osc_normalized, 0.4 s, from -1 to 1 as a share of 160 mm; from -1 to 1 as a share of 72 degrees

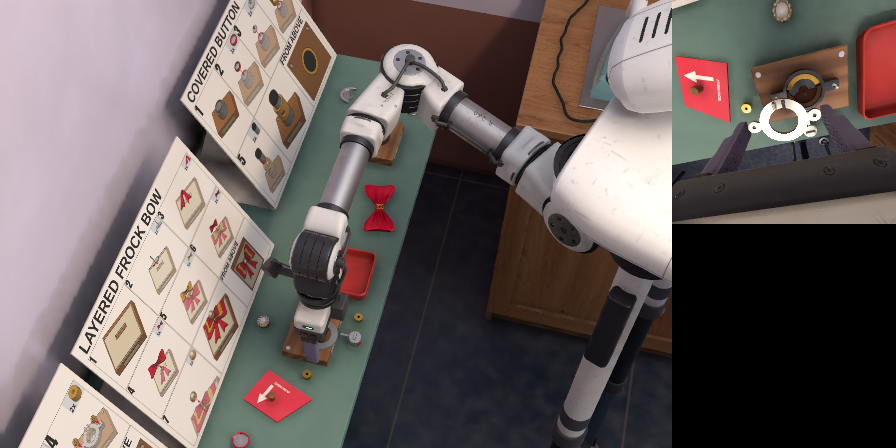R 522 321 66, 0 -1 -100, 34 -94 1, 86. Base. Camera -22 979 1550, 36 -46 -81, -81 -59 -2

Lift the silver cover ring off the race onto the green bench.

[-0.301, 0.206, -0.187, 0.000, 0.000, 0.000, -0.31, 0.000, 0.000, 0.000]
